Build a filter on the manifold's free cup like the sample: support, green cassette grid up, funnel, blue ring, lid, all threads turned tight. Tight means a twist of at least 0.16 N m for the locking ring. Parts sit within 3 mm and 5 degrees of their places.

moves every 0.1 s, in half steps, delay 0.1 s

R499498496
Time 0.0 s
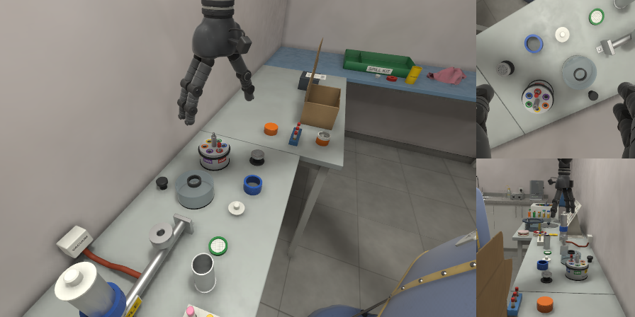C541 R494562373500600500422500438152t500408677i515590678m485590678e606467385

B500500505
B500500519
B500500536
B500500552
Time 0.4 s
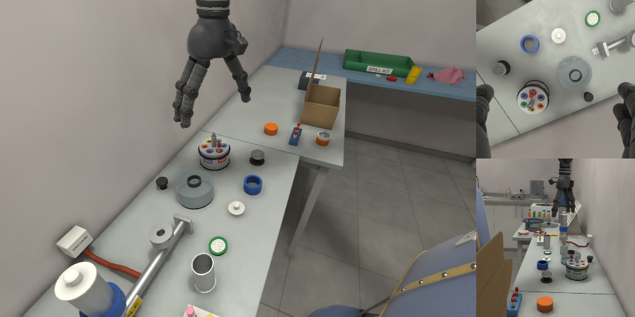C541 R490562368500600499424499435152t500408677i515590678m485590678e604467385

R499498496 B500500562
B500500566
B500500563
B500500555
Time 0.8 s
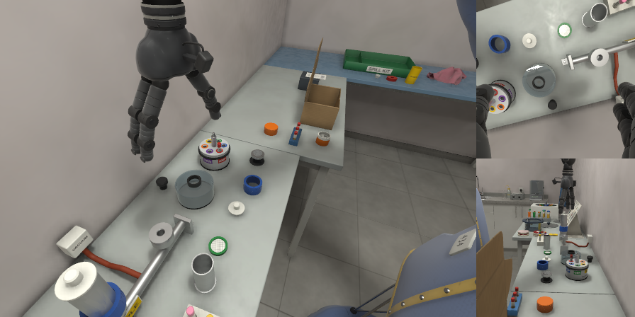C541 R477562345500600499435500424152t500408677i515590678m485590678e585467378

B500500541
B500500523
hold
hold
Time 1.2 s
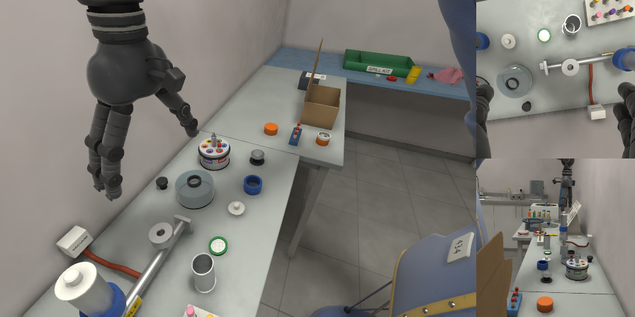C541 R468562325500600500445500417152t500408677i515590678m485590678e572467371

hold
hold
hold
hold
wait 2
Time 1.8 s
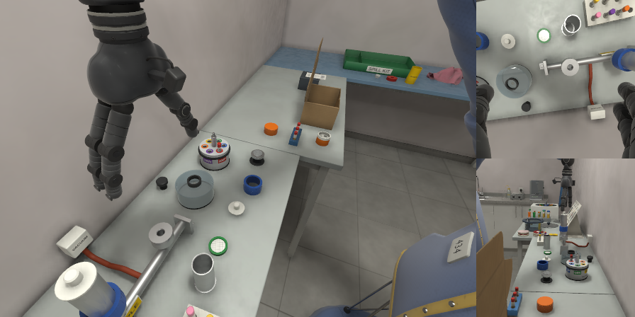C541 R469562326500600499444500417152t500408677i515590678m485590678e572467372

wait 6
R513500515500498500500t500505500i500495500m500495500
R528504537502494500500t500512500i500488500m500488500
R545516562500486500500t500511500i500489500m500489500
R554530573500478500500t500510499i500490499m500490499e546502570
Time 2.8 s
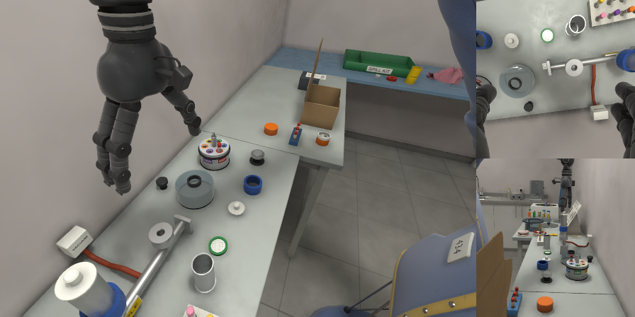C541 R471563330500600500446500416148t500414677i515584679m485584679e575467375

R558542581500474500500t500507499i500489499m500489499e550506573
R558544577500472500500t500506500i500489500m500489500e548508570
R558546575500470498500t500506500i500488500m500488500e548510568
R556546575502468498500t500507500i500487500m500487500
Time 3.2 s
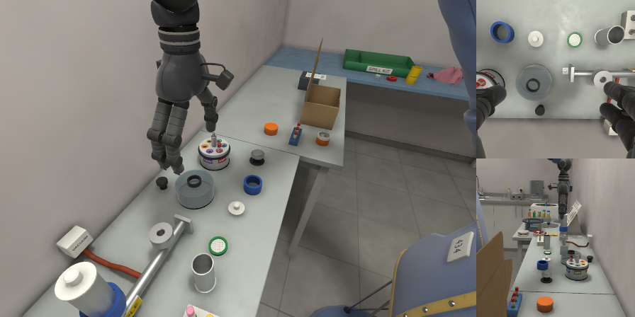C541 R483571346500600500462499408122t500425677i515570678m485570678e586468391

R556548577502466500500t500508500i500488500m500488500
R556548577500464500500t500508500i500488500m500488500
R556550577500462500500t500508500i500490500m500490500e551516555
R556552577502462500500t500509500i500495500m500495500e549514549
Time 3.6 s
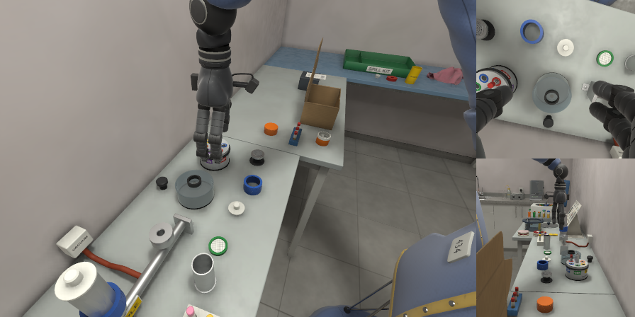C541 R494581362500600500485500401099t500434677i515555678m485555678e596470404

R556550573502464500500t500509500i500496500m500496500e547514548
R556550575500466500500t500510500e547518550
R554552575500466500500t500499500e543538564
R554554575502466500500t500510499i500490499m500490499e540554576
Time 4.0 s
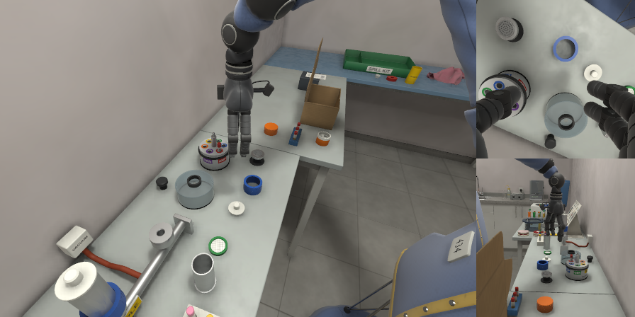C541 R506592379500600500512500401082t500445677i515549678m485549678e607473414

R554556573502468500500t500501500i500499500m500499500e539568584
R552554571502470500500t500513499i500492499m500492499e540568578
R554558571502472498500t500501500i500504500m500504500
R550558565502476498500e541560560
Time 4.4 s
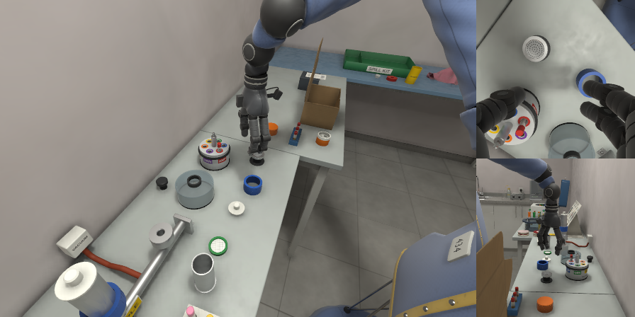C541 R515603393499600500532500405072t500450676i515544678m485544678e617485431

R539550548500484500500e531566556
R526542535500492500500e520554545
R513522515t500499500e505526520
R504506502
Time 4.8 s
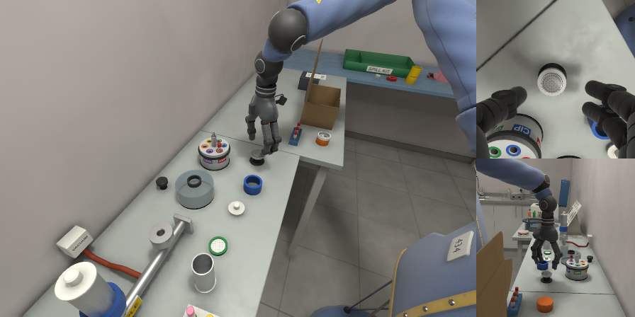C541 R525616406500600499547499412074t500451676i515547678m485547678e624497442

R500496496502500500500
hold
hold
hold
